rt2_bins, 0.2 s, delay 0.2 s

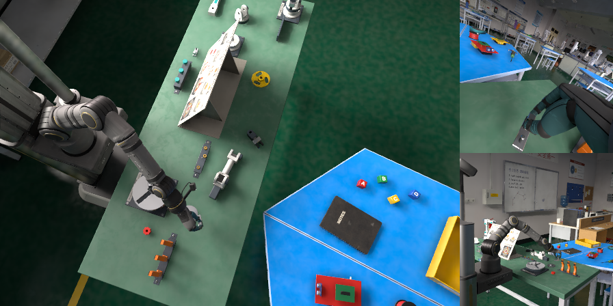R 645 -162 63, 40 7 -91, 51 -84 16, 1, tips 12 29 105, 13 49 106, 6 36 55. Base. Camera 789 -223 1212, -10 30 -95, 95 31 0

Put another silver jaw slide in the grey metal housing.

0 107 135 133 129 127 157 254 128 128 128 128 128 128 128 128 128 128 128 128
